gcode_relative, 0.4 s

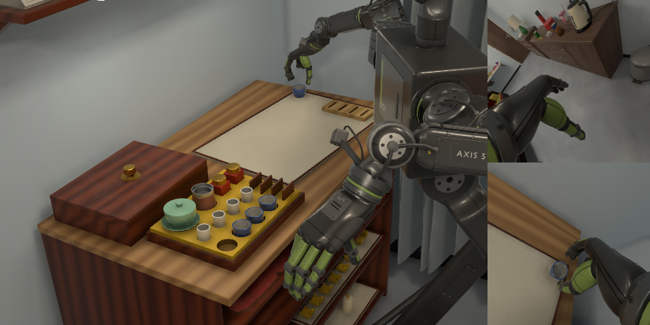R 164 -838 871, 0 0 -100, 68 -74 0, 57, tips 14 11 125, 24 83 125, 7 83 125, -10 40 66, -21 39 60. L 339 487 1098, 0 0 -100, -92 -38 0, 96, tips 15 12 123, 21 -106 124, 4 -106 125, -13 -107 122, -28 -104 102. Base. Camera 497 1296 1750, -5 -87 -49, -99 9 -6

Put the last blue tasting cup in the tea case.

T1 G91 G1 X1.7 Y0.8 Z-6.4 A-0.5 B0.0 C0.0 S57.4
